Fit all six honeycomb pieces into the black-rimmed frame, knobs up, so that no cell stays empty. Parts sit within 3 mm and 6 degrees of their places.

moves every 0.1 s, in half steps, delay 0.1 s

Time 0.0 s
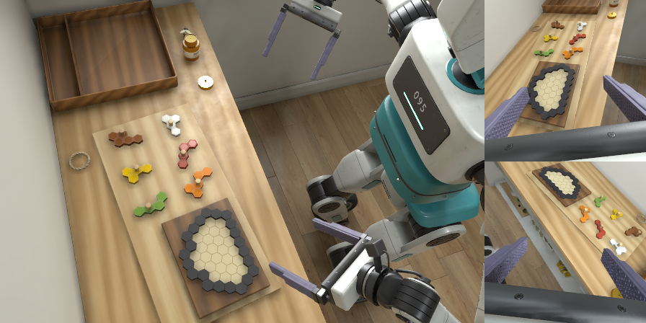C560 R548707447463567436409487539128e626701527 L545707326441560555570504571128e640715275

hold
B502500505
B507500516
B514500532
L499502497 B521501547
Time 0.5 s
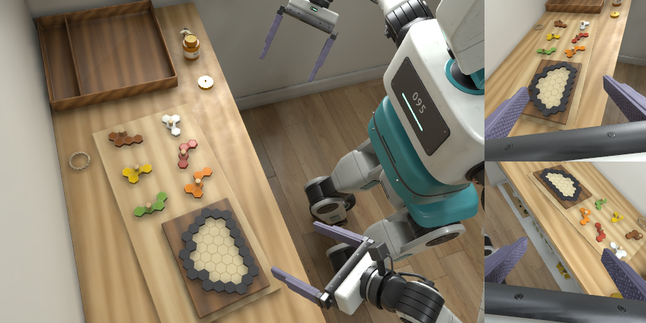C560 R545707443465567435408487536128e622701527 L545707323439560553568504573128e642715275

R498500496 B525502558
B528502565
L501500498 B529502568
B529501567
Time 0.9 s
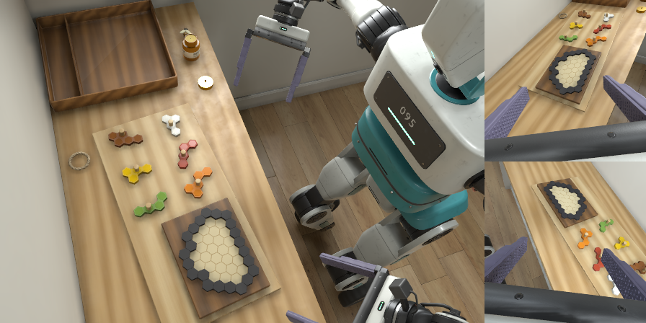C560 R528707420478567429403487518128e591700518 L550707302431560541553504584128e653715273

B527501562
B523501553
B517501540
B510501524
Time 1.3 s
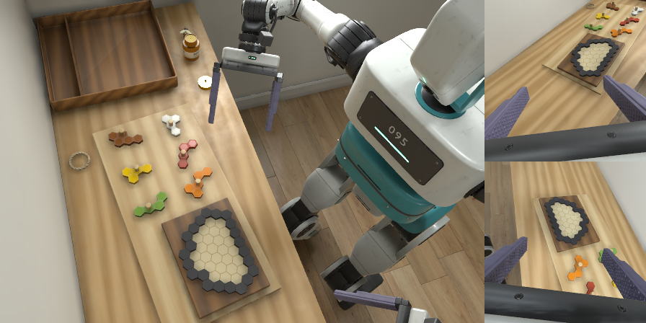C560 R515707396491567427401487501128e558700502 L558707283425560528538504593128e666715273

R501500503 B503500509
R500500504 L498500503
hold
R500500500
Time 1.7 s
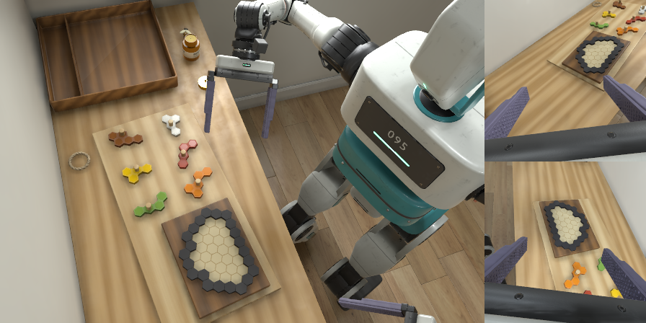C560 R514707393492567426401487498128e551700498 L560707281424560526535504594128e669715273

hold
hold
hold
Re497510494
Re493526484
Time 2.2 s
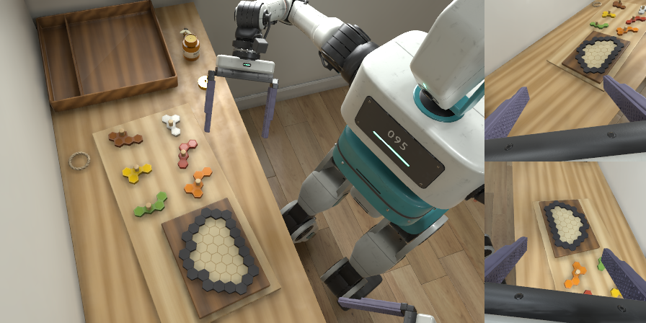C560 R514707392492567426401487498128e552701498 L560707281424560526535504594128e668715273

Re490536478
Re487538474
Re486538471
Re486538471
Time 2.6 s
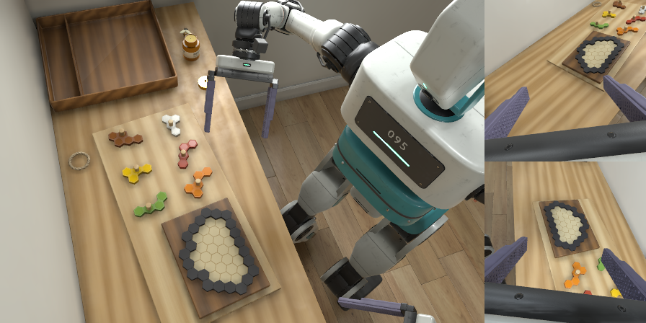C560 R514707392492567426401487498128e550708493 L560707281424560526535504594128e668715273

Re486538469
R494502503500500500460e486530471
R479504509503500499460e489510487
R462512515504500498460
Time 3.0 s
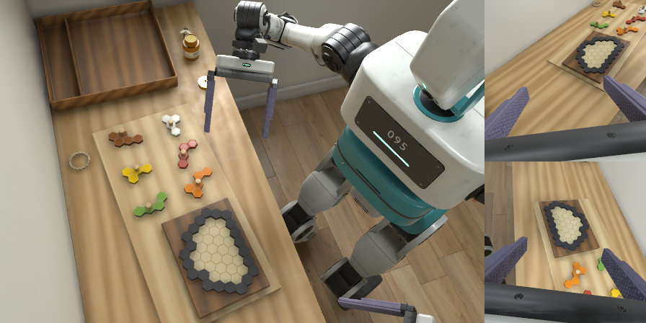C560 R513707393492567426401487498128e547716487 L560707281424560526535504594128e668715273

R443520523504500498460
R429530528506500497460
R419534532506500497460
R417538533506502497460
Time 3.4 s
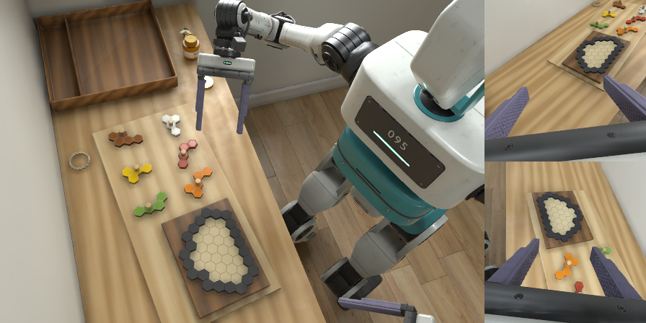C560 R502712397494570429401489497087e545714487 L560707281424560526535504594128e668715274

R417538533506502497500
R417540533508500498500
R417542533508500498500
R418544531506502497500
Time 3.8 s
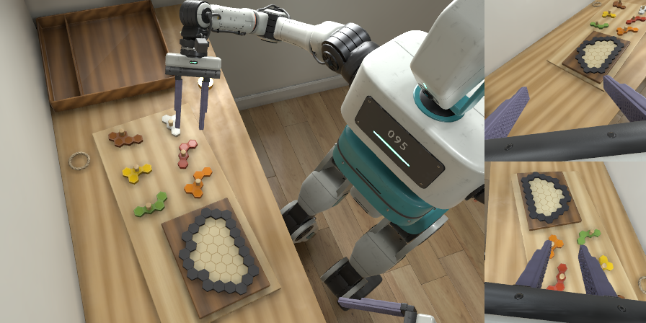C560 R483720404497573432400492496047e539708487 L560707281424560526535504594128e668715274

R416546530506502497500
R416546530505500499500
R415548532505500499500
R417550533508502498500
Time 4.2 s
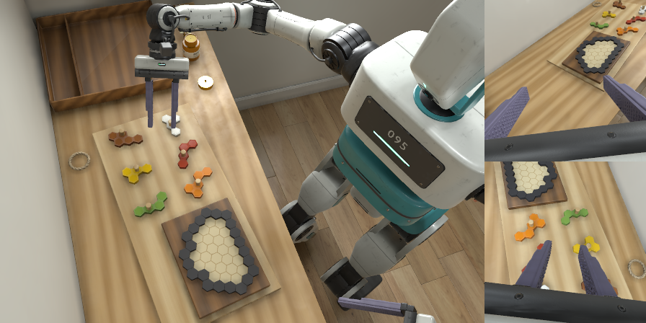C560 R465730411499576435400496496047e530700486 L560707281424560526535504594128e668715274

R417548533508502498500
R418550531507502500500
R421552529505502499500
R431548523505500499500
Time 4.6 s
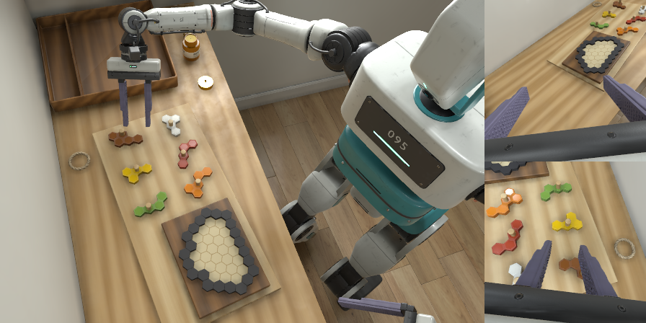C560 R447741419501580439400498496047e519697477 L560707281424560526535504594128e668715274

R447538516505500499500
R466526508504500500500
R485512503
hold
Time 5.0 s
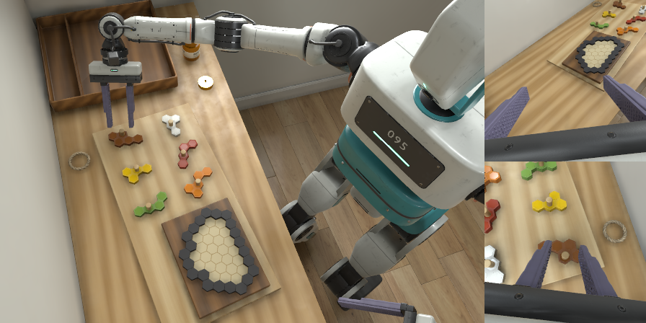C560 R436750423503581442400500496047e509696462 L560707281424560526535504594128e668715273

R498500499
hold
R499504497500500500483
R502516497
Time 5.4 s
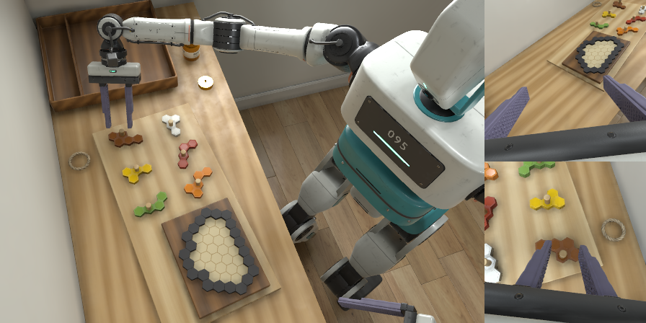C560 R435750423502582442400500496047e509696462 L560707281424560526535504594128e668715274

R502526497
R501530498
R500526500
R500518500
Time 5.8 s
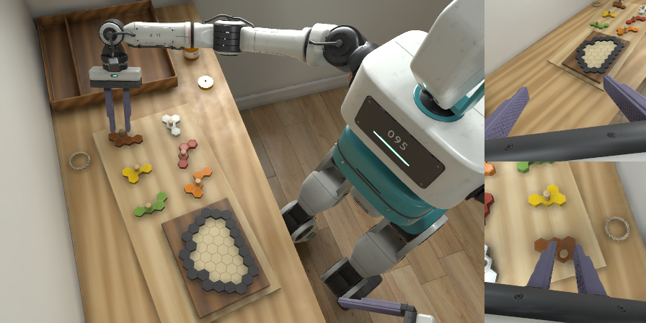C560 R435755422502581442400500496030e509697461 L560707281424560526535504594128e668715274

R500510500
hold
hold
R500498500500500500470
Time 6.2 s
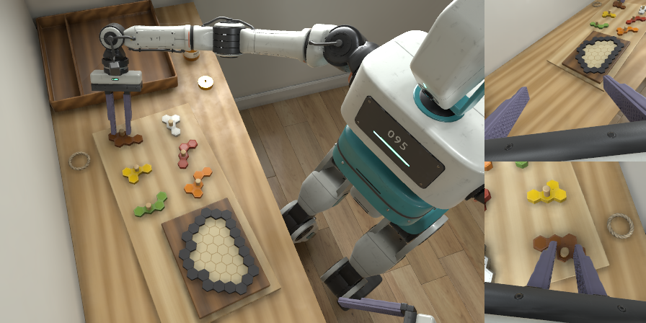C560 R435758422502581442400500496030e509698460 L560707281424560526535504594128e668715274

hold
hold
hold
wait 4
R500480500
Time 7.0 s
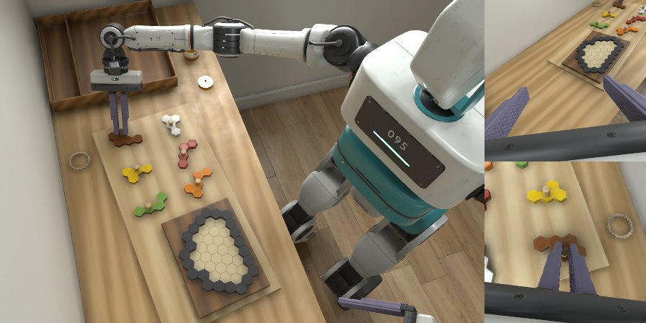C560 R435758422502581442400500496013e509698460 L560707281424560526535504594128e668715274

R501458498500502500500
R505446491500508500500
R512448484500514500500
R520464472500522500500
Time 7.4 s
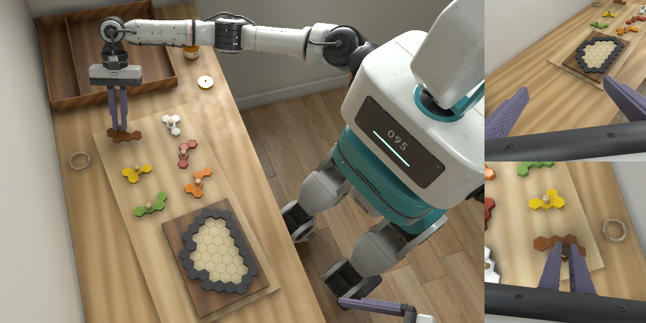C560 R436750421501582442400500499013e510697464 L560707281424560526535504594128e668715274

R528482463500530500500
R533492454498536499500e549502560
R534492453497538501500
R534494453497538501500
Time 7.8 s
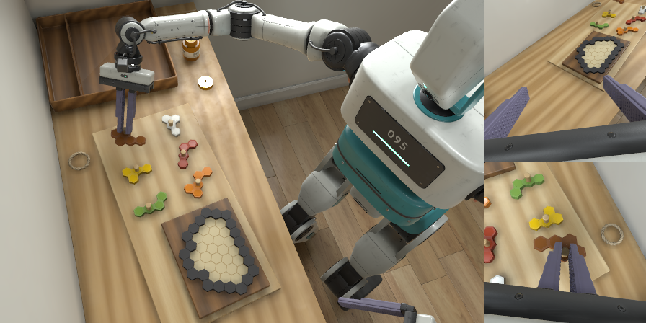C560 R441745414488582444402499520013e520697478 L560707281424560526535504594128e668715274

R536494454498538499500
R537494452498538499500
R537496452498538499500
R536496454498538499500
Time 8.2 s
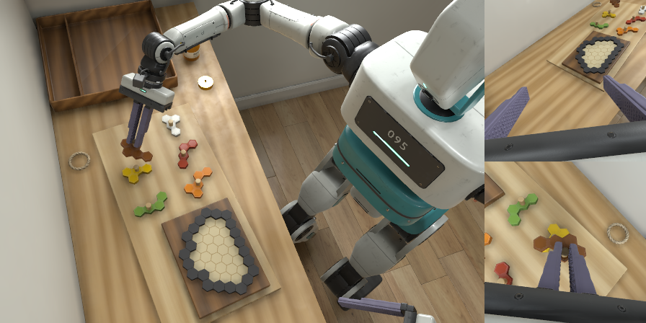C560 R449744404472582450412499548013e526692486 L560707281424560526535504594128e668715273

R535496455498538499500e496516491
R533496454498538499500e491538476
R535498455498538499500e488552465
R535496455498538499500
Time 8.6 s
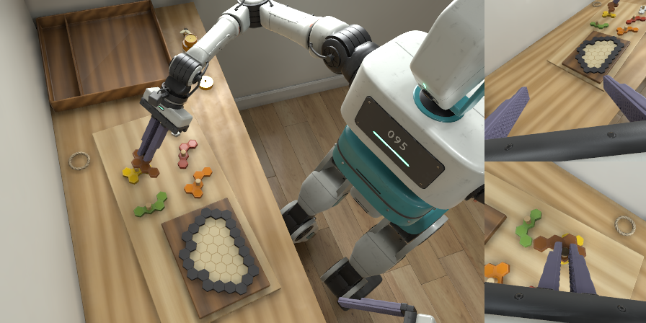C560 R457743394459582460429499571013e525695484 L560707281424560526535504594128e668715273

R534498457500540500500
R532498456500540500500
R535498455500538500500
R535498455500538500500
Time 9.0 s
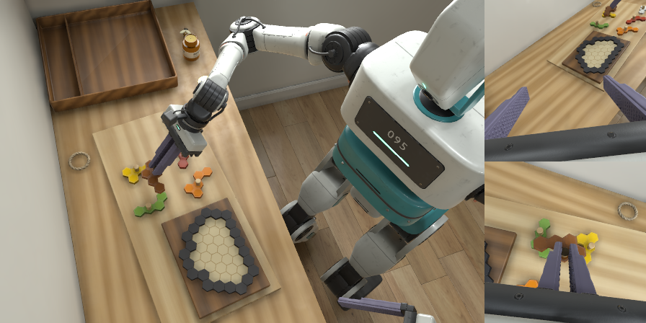C560 R465742384449581473453500588013e521709471 L560707281424560526535504594128e668715273

R535500455500538500500e472528408
R537500456501538498500e466506411
R536500458501540498500e467498409
R537502456498540499500e472494408
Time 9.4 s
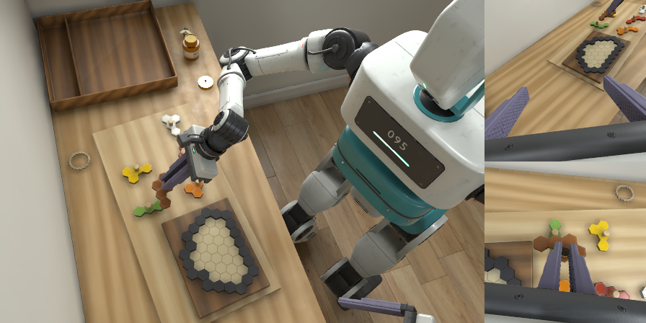C560 R473742374443581489480499598013e515716451 L560707281424560526535504594128e668715273

R539502453498536499500e461464415
R537502456500534500500e443420426
R533502463501534498500e446400430
R533504466499534497500e463406424
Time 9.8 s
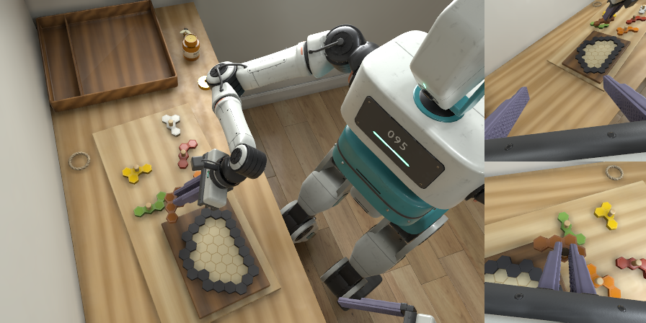C560 R481742364442581505508499600013e506707432 L560707281424560526535504594128e668715273

R536504461499536497500e479418412
R538504457498538499500e495432405
R539502456498538499500e508446405
R539502456498538499500e518460411
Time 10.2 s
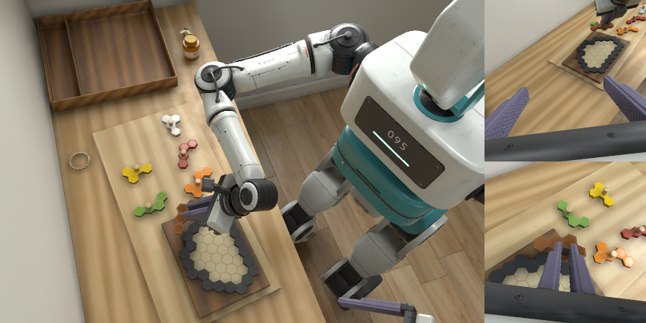C560 R488743356446581522535499593013e501689413 L560708281424560526535504594128e668715273

R539504456498538499500e526470414
R538504457498538499500e531478421
R536504458500536500500e536482426
R529504466500528500500e532492444
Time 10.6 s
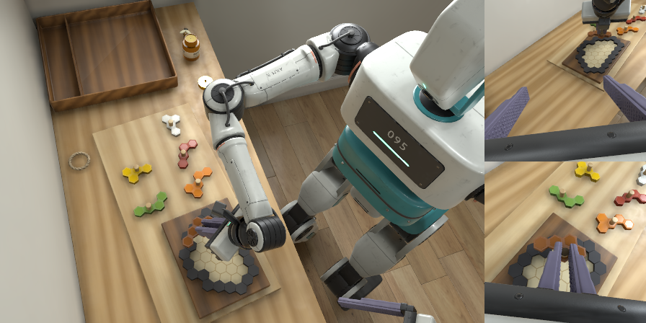C560 R497744347455581536561499579013e507682394 L560708281424560526535504594128e668715273

R522506473498520499500e524494463
R512506486498512499500
R505502496
hold
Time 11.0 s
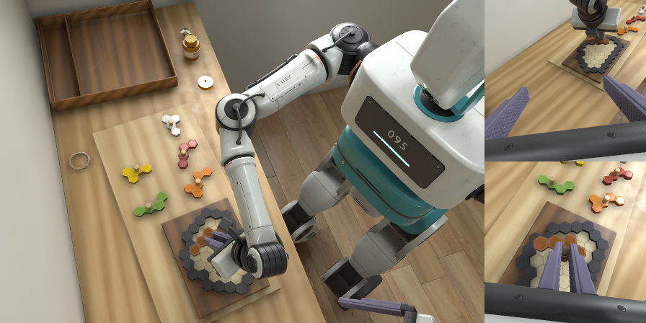C560 R502745341462581543574499568013e512680384 L560707281424560526535504594128e668715273

hold
R500502500
R498514499e502498497
R498526499e503492495
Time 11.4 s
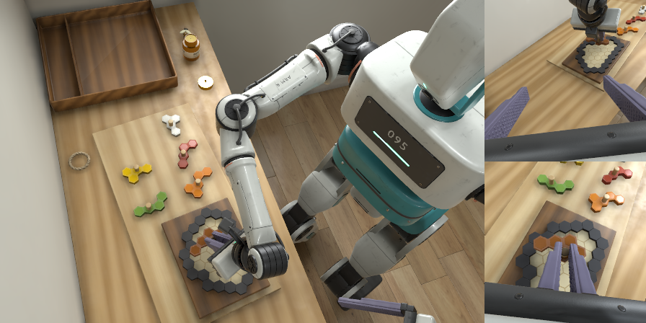C560 R502745341462582543574499567013e512680385 L560707281424560526535504594128e668715273

R498530499e504490489
R501530498e504492493
R501526498e505494491
R500520500e504494493
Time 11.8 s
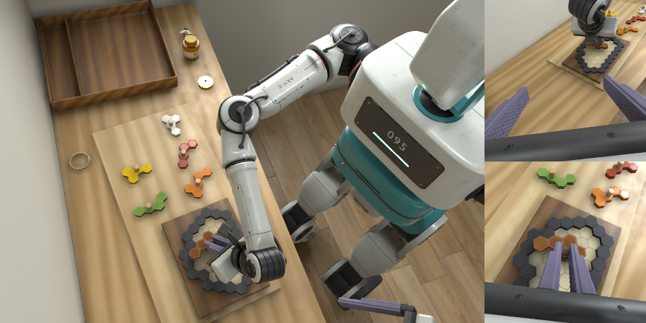C560 R502751341461581544574499567013e513679383 L560708281424560526535504594128e668715273

R500512500e502494497
R500506500500502500510e503490495
Re502494497
R500502500500500500500
